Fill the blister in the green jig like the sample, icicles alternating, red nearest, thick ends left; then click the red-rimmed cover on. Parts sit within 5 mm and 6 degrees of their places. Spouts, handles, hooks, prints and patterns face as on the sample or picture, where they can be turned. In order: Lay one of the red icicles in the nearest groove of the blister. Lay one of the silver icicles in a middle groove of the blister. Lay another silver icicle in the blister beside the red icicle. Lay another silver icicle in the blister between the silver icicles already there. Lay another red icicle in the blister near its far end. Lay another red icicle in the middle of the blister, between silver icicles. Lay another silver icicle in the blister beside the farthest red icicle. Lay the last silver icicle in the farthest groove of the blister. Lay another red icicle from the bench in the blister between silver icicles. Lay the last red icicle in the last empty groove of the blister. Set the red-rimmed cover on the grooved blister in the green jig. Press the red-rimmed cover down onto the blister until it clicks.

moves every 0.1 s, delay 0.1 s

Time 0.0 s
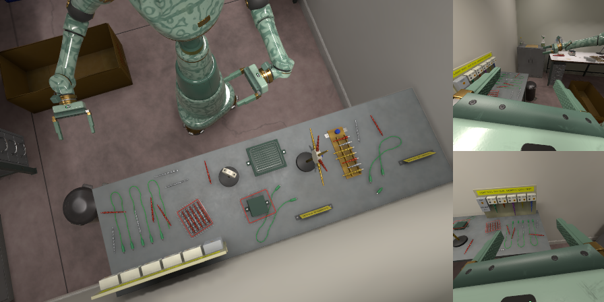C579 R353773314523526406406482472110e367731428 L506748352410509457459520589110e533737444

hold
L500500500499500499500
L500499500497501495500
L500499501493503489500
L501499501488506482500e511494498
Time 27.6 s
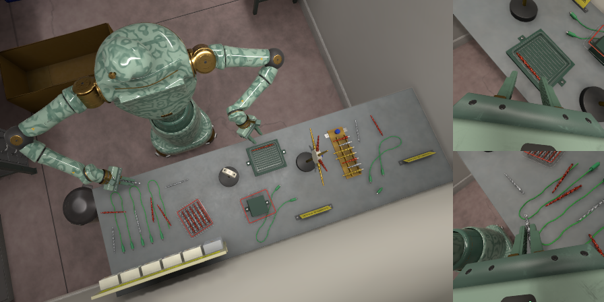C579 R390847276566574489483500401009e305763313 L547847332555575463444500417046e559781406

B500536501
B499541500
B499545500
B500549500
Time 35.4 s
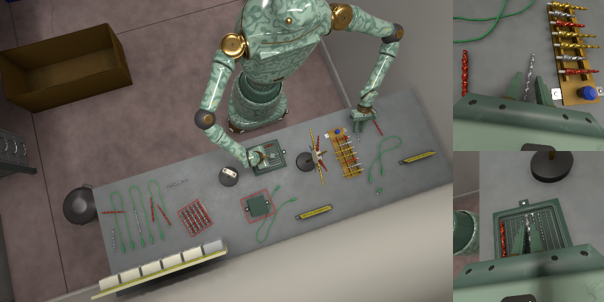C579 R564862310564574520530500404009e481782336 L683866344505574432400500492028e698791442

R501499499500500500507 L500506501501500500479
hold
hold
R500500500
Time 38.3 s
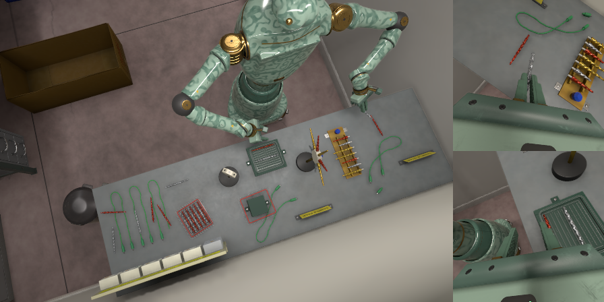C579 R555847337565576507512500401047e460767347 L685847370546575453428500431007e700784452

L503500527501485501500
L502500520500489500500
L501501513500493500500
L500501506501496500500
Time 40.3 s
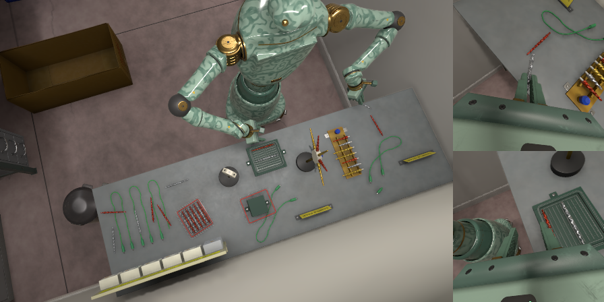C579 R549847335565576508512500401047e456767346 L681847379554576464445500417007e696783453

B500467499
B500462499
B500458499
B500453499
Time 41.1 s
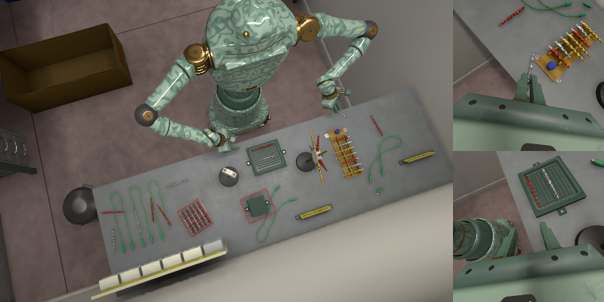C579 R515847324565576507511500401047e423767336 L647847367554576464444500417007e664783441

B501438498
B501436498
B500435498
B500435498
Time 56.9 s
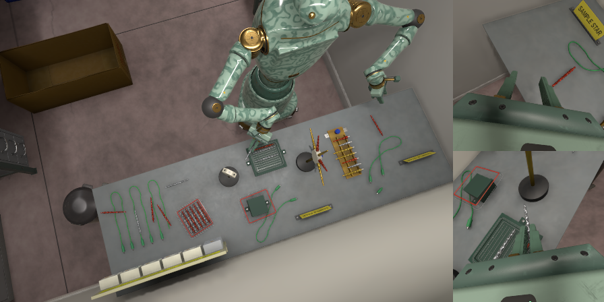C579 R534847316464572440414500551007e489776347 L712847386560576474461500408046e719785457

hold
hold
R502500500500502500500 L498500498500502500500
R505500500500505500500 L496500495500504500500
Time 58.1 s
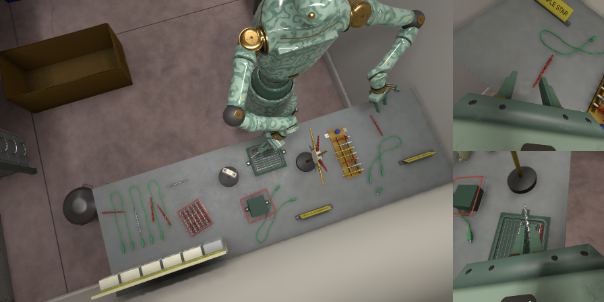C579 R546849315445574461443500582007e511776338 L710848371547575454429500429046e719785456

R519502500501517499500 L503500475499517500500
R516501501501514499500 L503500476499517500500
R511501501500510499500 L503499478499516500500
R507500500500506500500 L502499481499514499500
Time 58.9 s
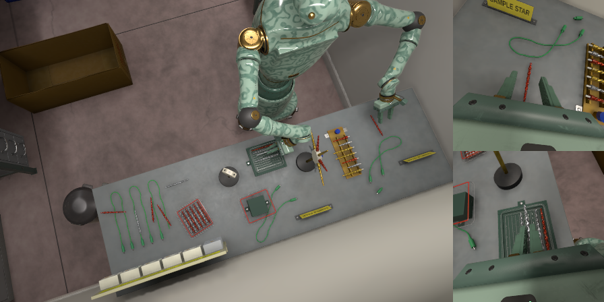C579 R555850314437574478467500594007e527775336 L711849355527574439409500460046e720784453

hold
R499503500 L500503498500500500482
R498507500 L500509496
R497513499 L501517492
R497518498 L502523490499499500500
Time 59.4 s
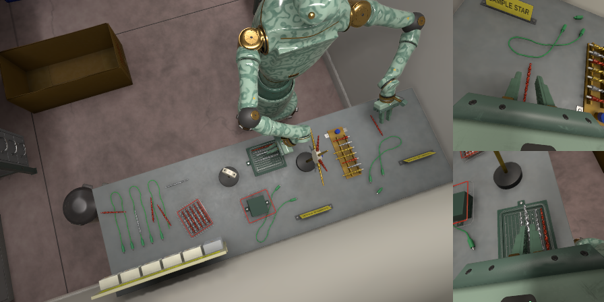C579 R555852314437574478467500594007e527777336 L711851354527575439408500460028e719787451

R497520498 L502527488
R497520499 L502527489
R497515499 L502522492
R498510500500500499500 L501516496
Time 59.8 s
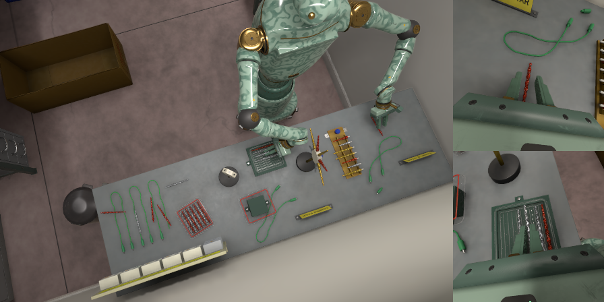C579 R553860314437574478467500594007e528783337 L712863349527574439409500459028e717794446

R500505501 L500509498
R500502500 L499505500
hold
hold
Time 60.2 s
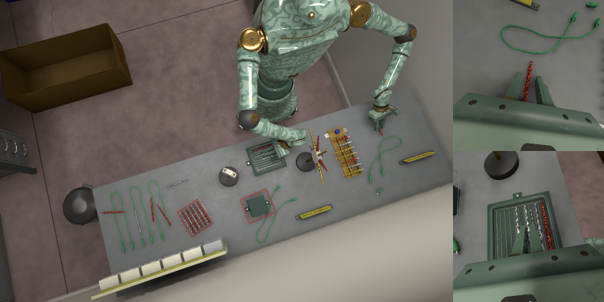C579 R553862314437575478467500594007e527784338 L713866348528574438409500459028e716795445

hold
R500500500500500500508 L500501500501500501479
hold
L500501500500500500500
hold
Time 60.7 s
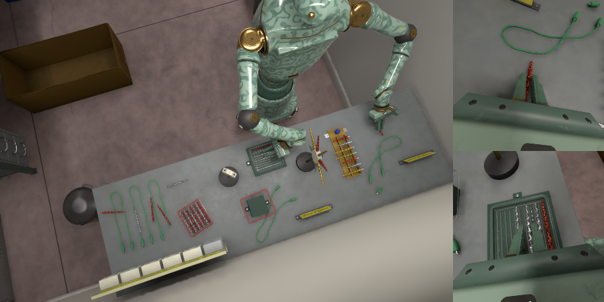C579 R553862314437575478467500594015e527784338 L713866348527574439409500459009e716795445

hold
L499501500500500501497
hold
hold
R500497500 L499498500
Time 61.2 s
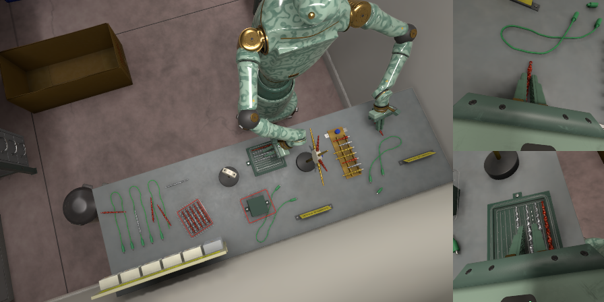C579 R553862314437575478467500594015e527784338 L713866348528574439409500459008e716795445

R499494500 L499494501500499500500
R497489501 L498486504500497500500
R493484502 L496479508500494500500
R484481504500501500500 L493473513500489500500
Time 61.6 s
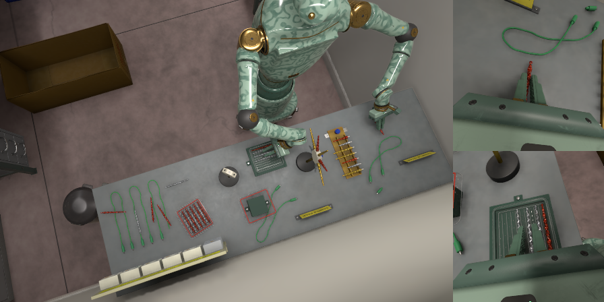C579 R552858314437575478467500594015e525781337 L712861350530574440411500455008e717793446

R473480505500502500531 L491471518501485500500
R462481508 L487473521501483501500
R454482509501502500500 L485476524500482501500
R450486510501502499500 L482484528500481500500
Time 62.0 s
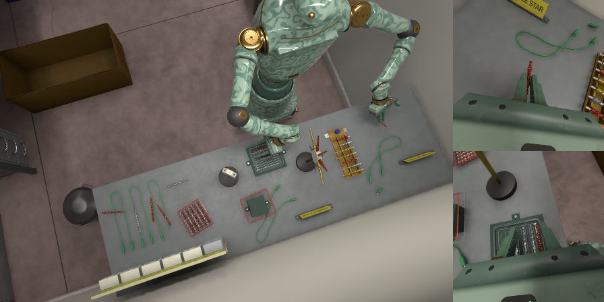C579 R538850317437575479469500595046e510773338 L707850358542575449423499436008e718791448

R449490511 L480490530501481500500
R453495510500502500500 L477496532501480501500e496511491
R460497508500502500500 L476498532501481501500
R471499506 L478500529501483500500
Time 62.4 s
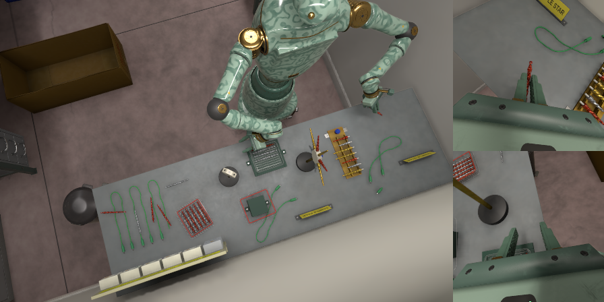C579 R519847321438576481471500596046e491771345 L698847371554576462444499417008e716795446

R481499504 L481500525501485500500
R491499502 L487500519501488500500
R497499501 L492500512501493500500
L496501506500497500500
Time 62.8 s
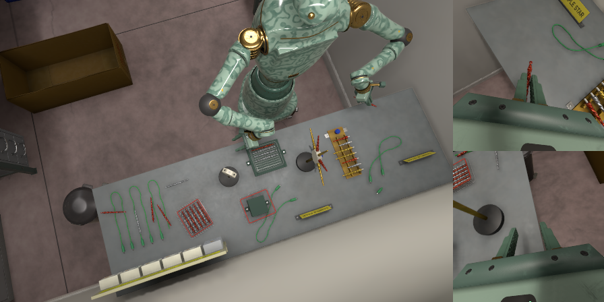C579 R514847323438576481471500596046e486771348 L693847379559576472458500409008e714800443

R500500501500501500500
L499500501500499500500
hold
L500499500
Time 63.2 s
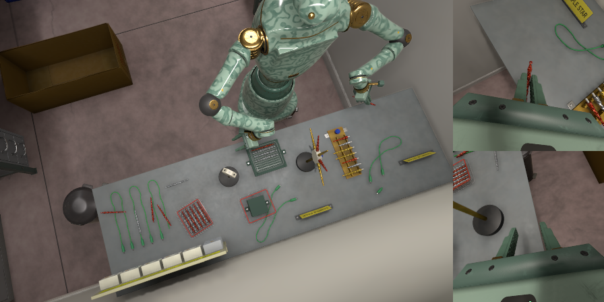C579 R514847323438576482472500596046e487771348 L692847380559576473459499409008e713801443

R500499500
B500497500
B500491500
B500485500
B500479500
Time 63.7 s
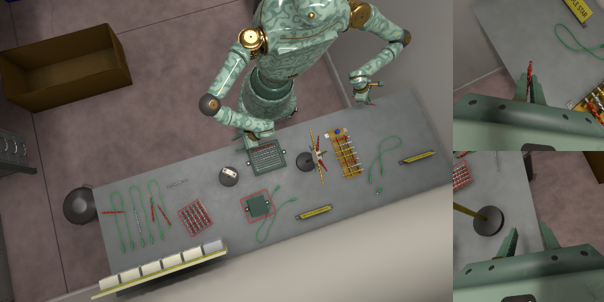C579 R512847322438576482472500596046e484771347 L690847379559576473459499409008e710801442

B500472499
B500466499
B500461499
B499456500
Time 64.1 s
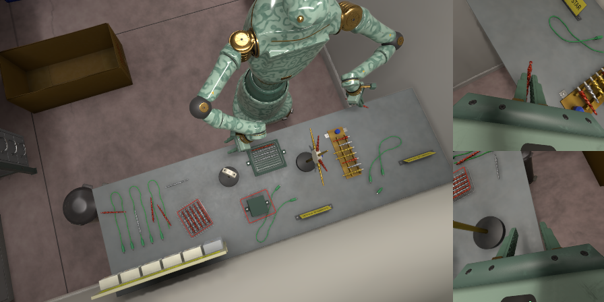C579 R500847318438576482472500596046e471771343 L678847375559576473459499409008e697801437

B499451499
B500447499
B500444499
B500441499
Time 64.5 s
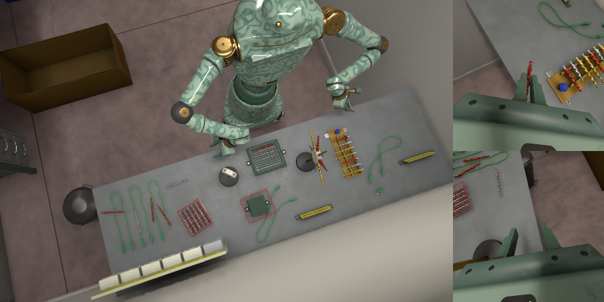C579 R479847312438576482472500596046e449771337 L658847369559576473459499409008e677801431

B499439499
B499437499
B500436499
L500500500 B500436499
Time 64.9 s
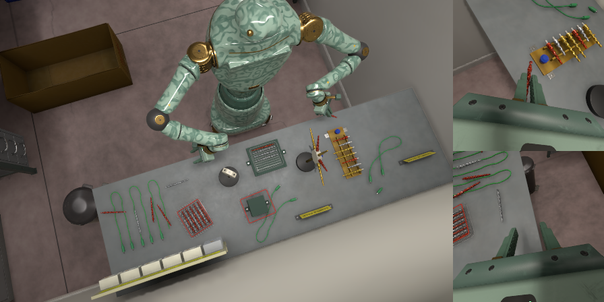C579 R454847305438576482473500596046e424771329 L633847361559576472458499409008e651801423

B500436499
B499437499
B499438499
B500441499
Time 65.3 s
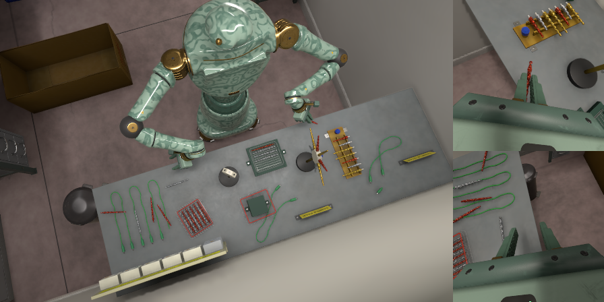C579 R431847298438576482473500596046e405771324 L610847353559576472458500409008e632801416

B500443499
B500446499
B500451499
B500456499
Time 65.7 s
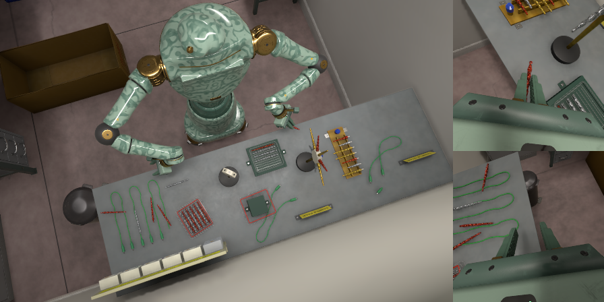C579 R405847290438576482473500596046e376771315 L584847345559576472458500409008e604801407

B499461500
B499466500
B500472499
B500478499
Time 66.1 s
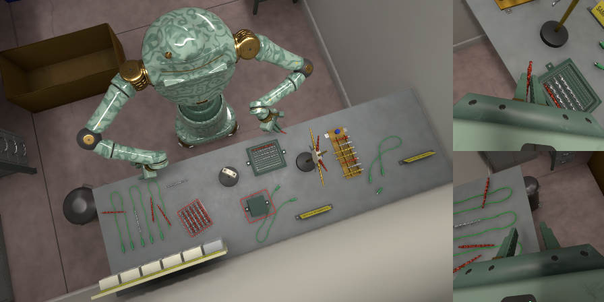C579 R390847286438576483473500596046e362771311 L569847341559576472458500409008e590801403

B500484500
B500490500
hold
hold
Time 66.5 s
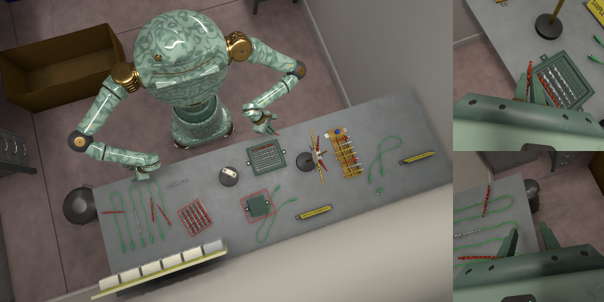C579 R384847284438576483473500596046e357771310 L563847339559576472458500409008e586801402

hold
hold
hold
R497500496500501500500 L499500496500498500500
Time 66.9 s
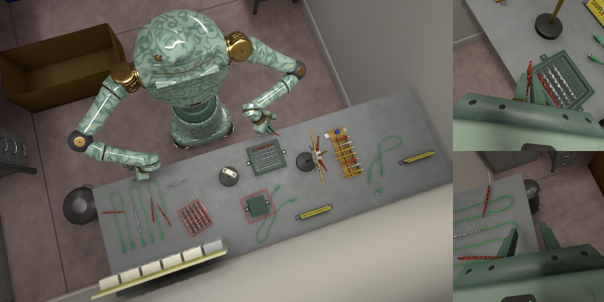C579 R384847285437576483473500596046e358771310 L564847339559576472458500409008e586801402

R494500490500502500500 L500500491500495500500
R489500481500503500500 L500501484500491500500
R484501472500504501500 L499501477500487499500
R479501464500505501500 L498502470500484499500e485506457
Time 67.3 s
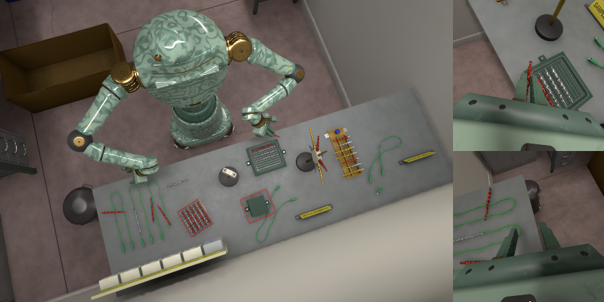C579 R381847279437576485477500597046e357771311 L563848334561576478466500406008e582805393

R477501459500506501500 L497502465500482500500e486493448
R476501458499507500500 L497501464500481500500e486482446
R476501458499507500500 L497501464500481500500e483478448
R476500457499506501500 L497501465499481499500e480478451
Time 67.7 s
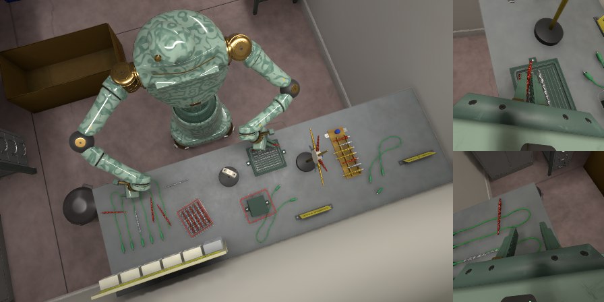C579 R371848262435575491486500599046e360774309 L562849319566575495492500400008e575800372

R477500458500506501500 L497501465499481500500e476480455
R479501462500506501500 L498501468500482500500e474484461
R482500468499505500500 L498501473500485500500e475488469
R487500477499503500500 L498501481500490500500e481492479
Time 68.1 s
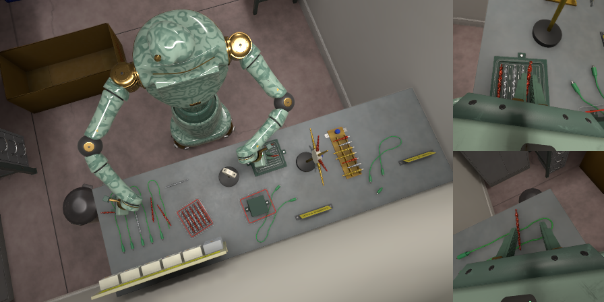C579 R361849246433575498496499600046e369778305 L561849305566574513519500402008e564793355

R492499485 L499500488499494500500e488494487
R497499492499500501500 L500500495499497500500
hold
hold
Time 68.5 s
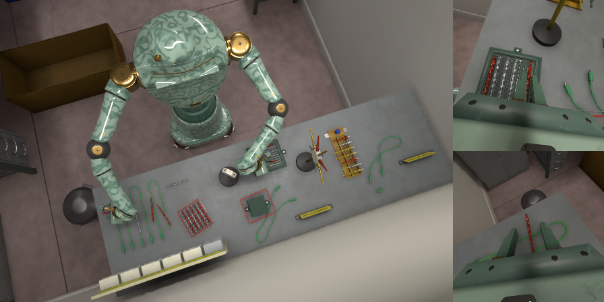C579 R358849240433574499498500600046e373779303 L561850300565574518528500404008e561791351

hold
R498503500500500500482 L501503501
R496508500 L503507502
R494516499 L507513503
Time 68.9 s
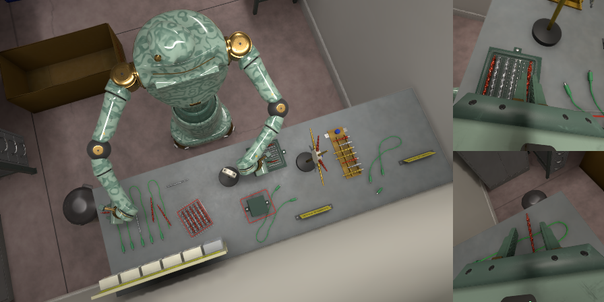C579 R357850240433574499498500600029e374780303 L561851301565574518527500404008e561792352

R492523498 L510517504500499500500
R491526498 L510520504
R491526498499499499500 L509520504
R494521499 L505516503
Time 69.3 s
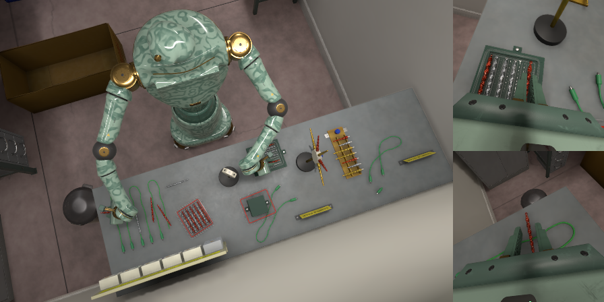C579 R354859239433574499498500600028e378787303 L565858302564574519528500404008e560797354

R496515500 L503511502
R499509500 L501505501500500501500
R500504500 L500502501
R500501500 L500501500
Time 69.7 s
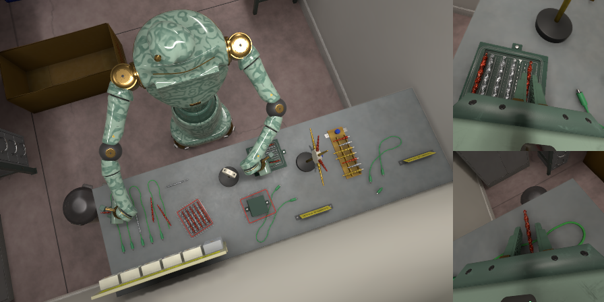C579 R352865239434575498498500600028e381791304 L566862303564575519528501404008e560799355

L500500500
hold
hold
R499500501500500500500
R499500501500500500479 L500500500500500500507
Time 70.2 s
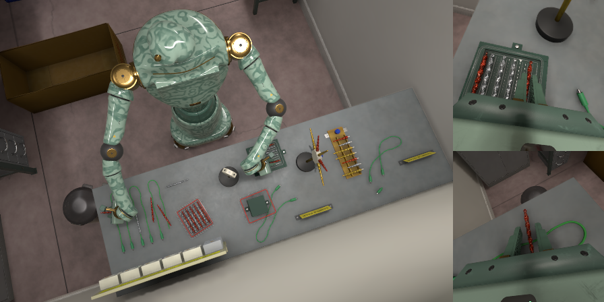C579 R352865239433575498497500600028e381791304 L566862302564575519528501404008e560799354

hold
R500500500
hold
hold
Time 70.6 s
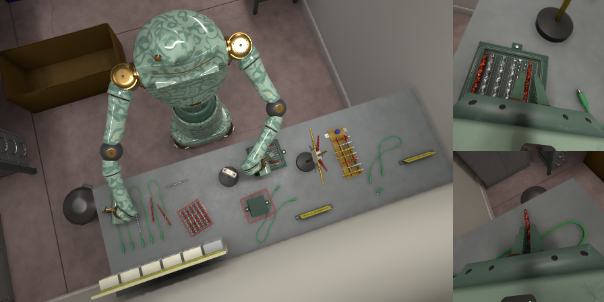C579 R352865239433575498497500600008e381791304 L566862302564575519528501404015e560799354

R500500500500500500497
hold
hold
R500497501 L500497501
R500493501 L500493501
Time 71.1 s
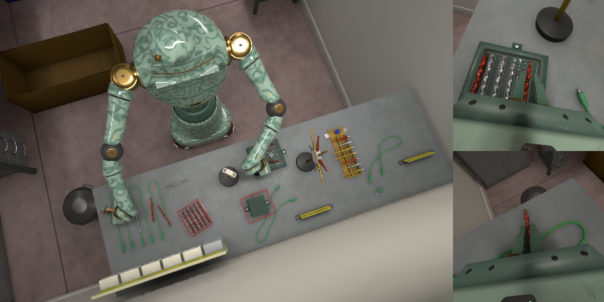C579 R352865239433574498497500600008e381791304 L566862302564575519528501404015e560799355

R502486505500498500500 L499486500500501500500
R506481511500495500500 L497478498500502500500
R509475519500492499500e457470509 L493468495499505500500
R513472527500490499500 L489460493500508500531
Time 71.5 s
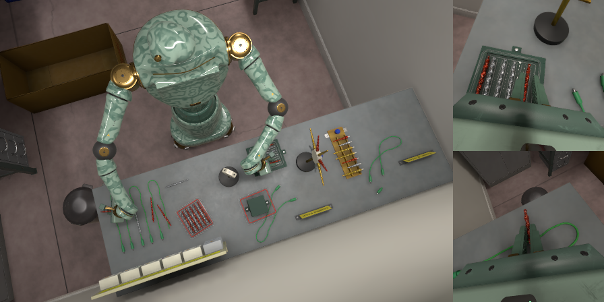C579 R354859242433574495492500600008e369783306 L565856302564575518526500403015e563794354

R516473534500488499500 L486452490500512500500e507469493
R519477537500487499500 L483449487500514500500e505457490
R520484539501486499500 L482448487500514499500e502454489
R522490541501486499500 L481447486500515500500e499455490
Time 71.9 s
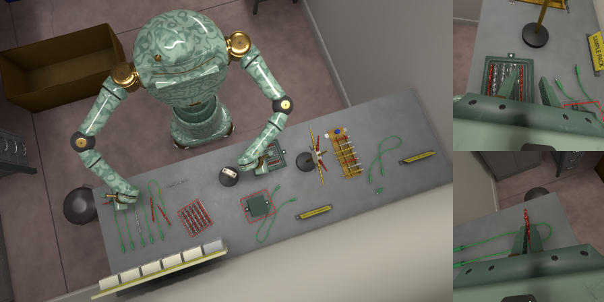C579 R362849256437576483475501597008e353774314 L559836297566575505508500400046e565778351

R523496543501488499500 L481447486500515500500e498458494
R524498545501489499500 L482446486500515500500e496462495
R523499545501492500500 L482447487500514500500e495463497
R524500545501494500500 L481447486500515500500e494466498
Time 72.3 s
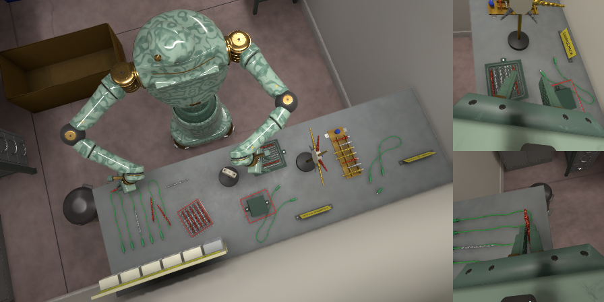C579 R372847273442576472458501591008e347772318 L551813291566575491486500401046e564762349

R524500545 L481447486500515500500
R524500545 L482448486500515500500
R521499541 L484452488500513500500e491471500
R518499535 L486460490500511500500
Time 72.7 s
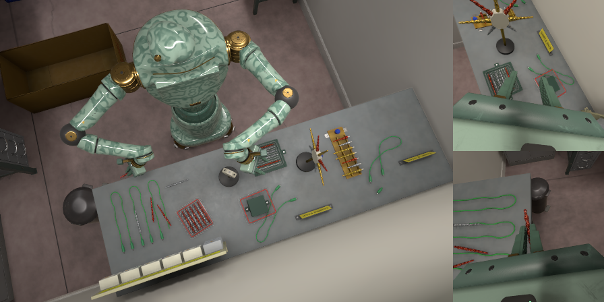C579 R382847291443576470454501589008e351773316 L543792285562575477466500406046e561750349

R513500526 L489470493500508500500
R508500517 L493481495500505500500
R504500508 L498491498
L499497500499501500500
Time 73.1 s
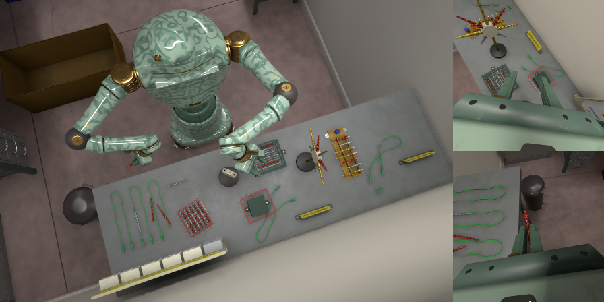C579 R387847300443576470454500589008e354773313 L539781283560575471457500410046e559745349

hold
hold
B500500499
B501496492
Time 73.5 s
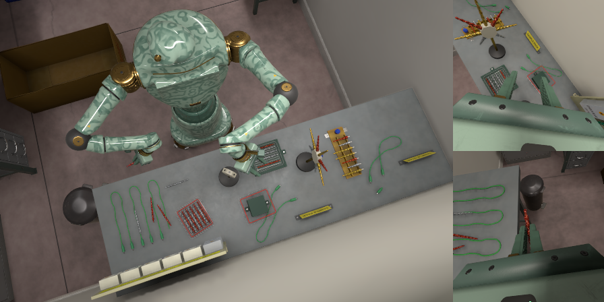C579 R387847301443576471455500589008e355773312 L539780282560575470456500410046e559745349

B504488479
B506478464
R497501499500500499500 B508470451
L497499499 B510464440
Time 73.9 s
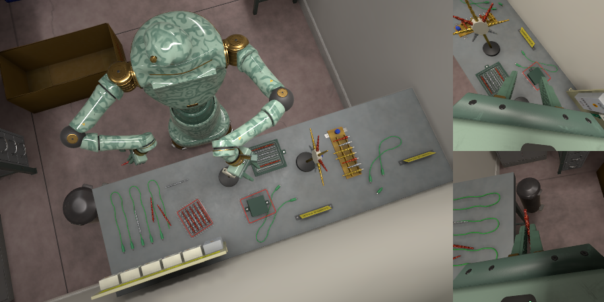C579 R374847302440576475461500592008e339773318 L524781273557575466449499414046e546745335

B511459431
B511457426
B511455425
B511456426
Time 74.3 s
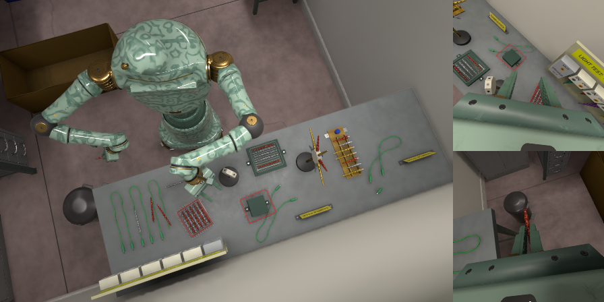C579 R338847312437577488481500598008e305773335 L479781252549575455433500426046e511745308

B510460432
B509465440
L502499501500500500500 B508471452
B506479465
